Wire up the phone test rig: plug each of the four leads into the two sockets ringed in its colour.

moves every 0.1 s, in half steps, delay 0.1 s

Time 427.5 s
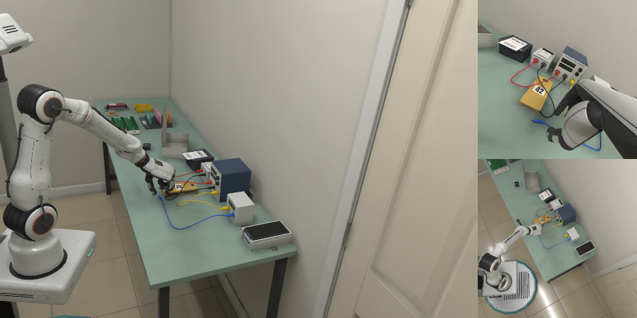C527 R434725608498599514594498533018t521539677i522594678m509562605r486557594l470555584e365601512

hold
hold
Rt501509500
Rt502519499
Rt502519499
Rt501514498
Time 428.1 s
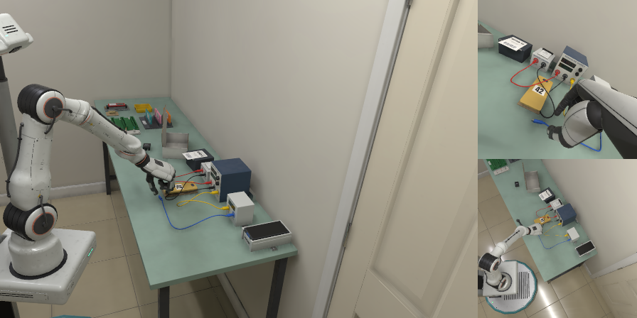C527 R435726608498599514594498533009t522547677i522594678m509562605r486557594l470555584e365601512

hold
hold
hold
hold
hold
R498502501501496497500
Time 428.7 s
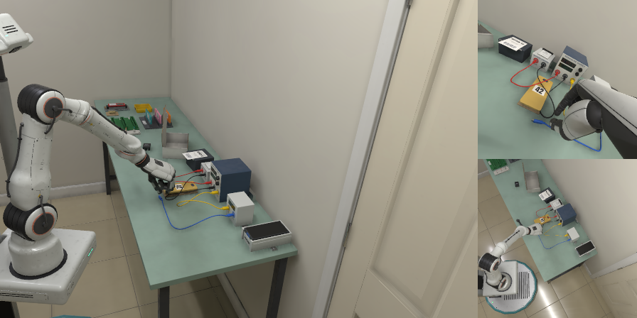C527 R435726608498599514594498533000t524561675i522594678m509562605r486557594l470555584e365601512

R494510506501492494500
R489520512500486493500
R485526517502480492500
R486526515502480492500
R486526512502482492500
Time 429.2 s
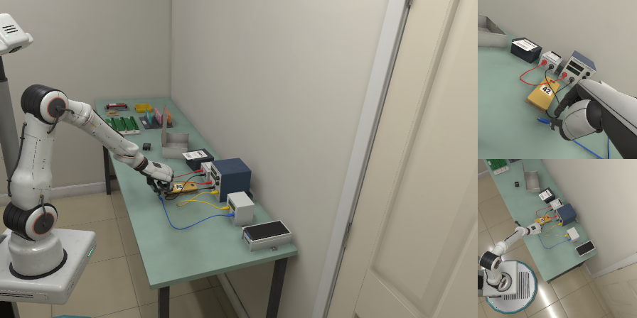C527 R433731611502599514589492544000t524561675i522594678m509562605r486557594l470555584e366602515

R491524508
R497526502502496499500
R499520498
R499514498
R499506498
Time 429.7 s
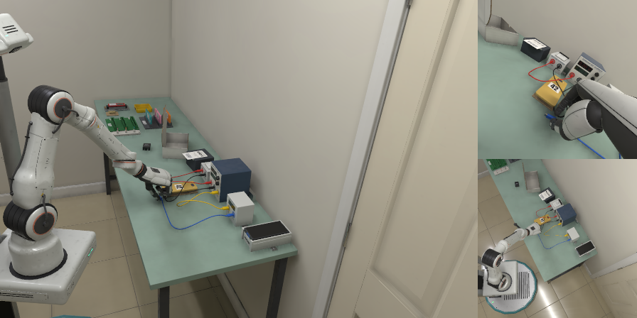C527 R431737613504599515586489550000t524561675i522594678m509562605r486557594l470555584e368604519

hold
hold
R499504498
hold
R498506497
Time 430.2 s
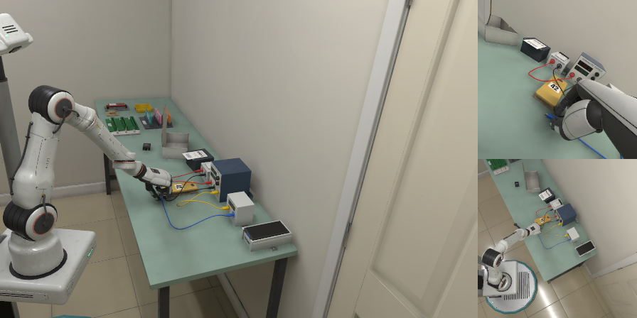C527 R431737613504599515586489550000t524561675i522594678m509562605r486557594l470555584e369604520

hold
hold
hold
R499508496
hold
hold
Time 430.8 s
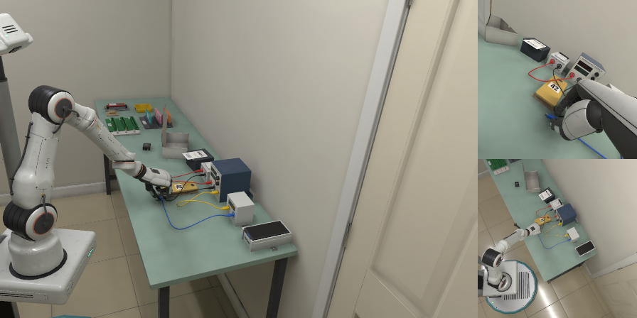C527 R431738613505599516586488550000t524561675i522594678m509562605r486557594l470555584e369604520

R498508497
hold
hold
R498510497
hold
hold
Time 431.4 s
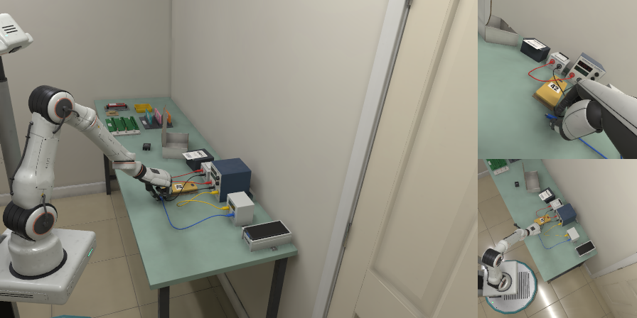C527 R431738613505599516586488550000t524561675i522594678m509562605r486557594l470555584e369604520

R498506497t499500500
R498502497
R498498497
R497494495t501500500
R494496494
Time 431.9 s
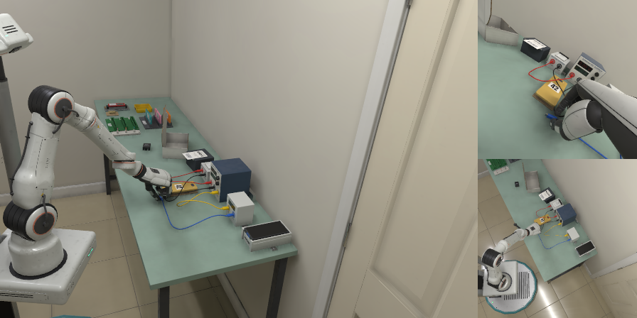C527 R431737613504599515586489550000t523561675i522594678m509562605r486557594l470555584e369604520

R492498496
R495502496
R499504498
hold
R499502498
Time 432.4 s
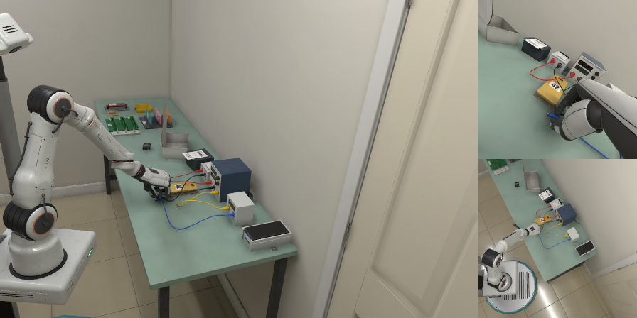C527 R430738613504599515586489550000t524561675i522594678m509562605r486557594l470555584e368604519

Rt499499501
hold
Rt498498501
Rt497497501
Rt498496502i500497500
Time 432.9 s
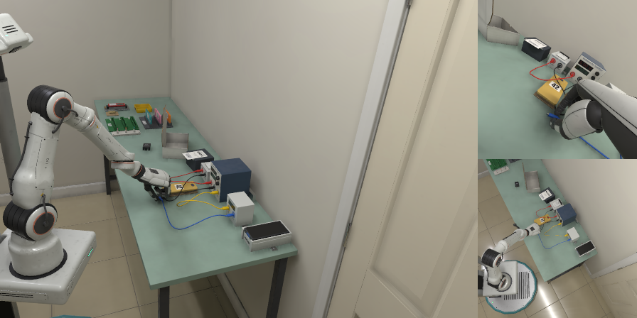C527 R430738613504599515586489550000t524562675i522594678m509562605r486557594l470555584e368604520

R502502499t498498502i500495500
R504502499i500495500
R506502501t498501501i500495500
R506504501t498503500i500494500
R506506501i501494500
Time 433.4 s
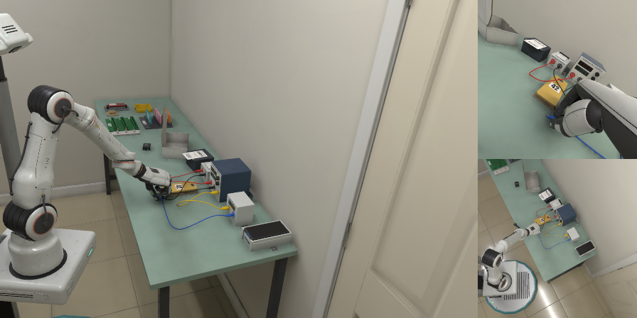C527 R431737613504599515586489550000t523561677i522589678m509562605r486557594l470555584e368604520

R504506499t499507498i501492498
Rt501524491i504477492m500500497r500500497l500501497
R502506499t503538483i506464484m500499495r500500496l501500496
Rt504542479i507460481r500500496l501501496
Rm500500495r500500496l501501496
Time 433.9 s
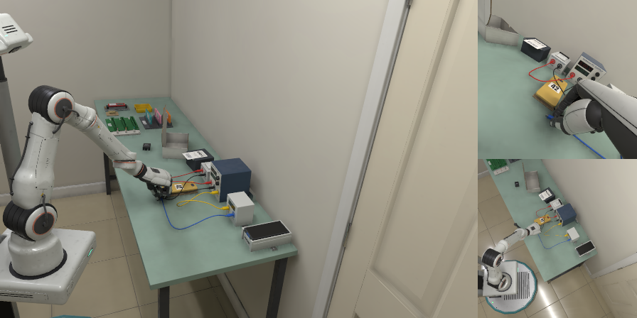C527 R431737614504599515586489550000t523564677i525586679m509561601r486557590l470556581e369604520

R502504499m500500495r500500496
Rr499500496l500501497
Rm500500496r499501496l500501497
R499496498m500500496r500501496l500501497
R497488495
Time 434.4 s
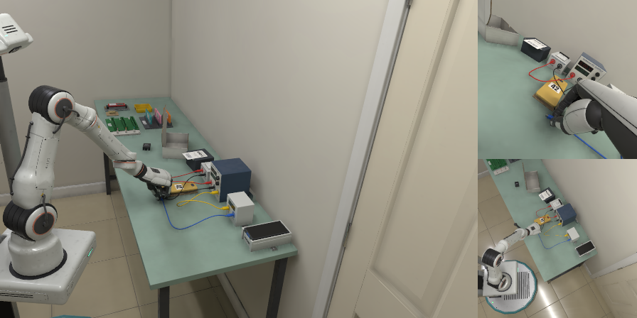C527 R431737614504599515586489550000t523565676i524586679m509561595r486558584l470558576e369604520

R493476490t504539480m500501496r500501497l500501497
R492468484500502500500
R492468477497508502500m500502498r499502498
R492470470496514505500
R492474467496516508500
